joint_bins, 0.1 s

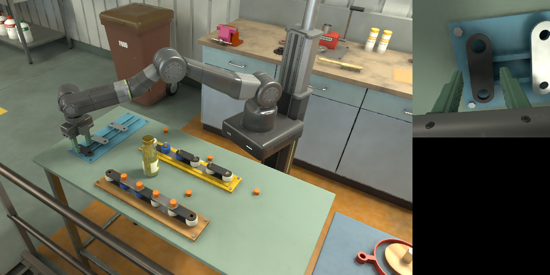R joints 19 75 23 0 82 55, 752 -304 898, -1 0 -100, -96 -29 1, 45. Torso joints 478. Base. Camera 1015 736 1689, -52 -60 -61, -77 64 3

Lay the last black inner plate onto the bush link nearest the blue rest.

128 128 130 128 126 128 104 128 128 128 128
